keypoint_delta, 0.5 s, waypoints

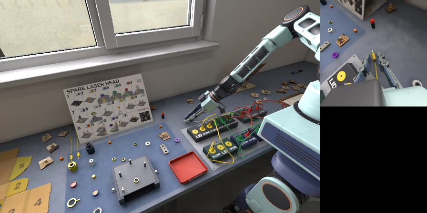R 135 566 688, -62 78 7, 12 0 99, 24. Base. Camera 587, -2 57 82, 100 4 0

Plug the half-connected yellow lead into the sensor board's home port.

R500501500503501523497501475 B500500500
